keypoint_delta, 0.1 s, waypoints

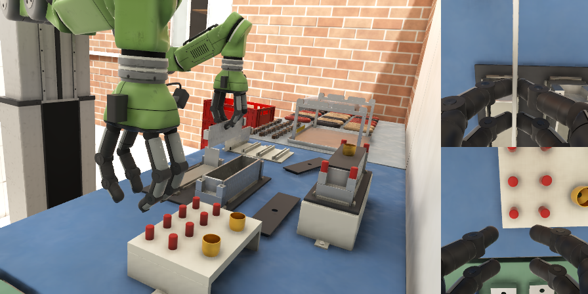R -93 188 416, 0 100 -1, 88 0 -48, 28, tips 18 -22 146, 18 22 147, -18 22 147, -18 -23 147. L 35 188 932, 1 100 1, 88 0 -48, 0, tips 18 6 145, 18 -7 145, -18 -6 146, -18 7 146. Base. Camera 325, 2 27 96, 100 -8 0

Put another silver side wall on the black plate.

R500500500t500500500i500500500m500500500r500501500 L473493443504499496496499500t500476485i500533477m500536475r500464475 B500500500
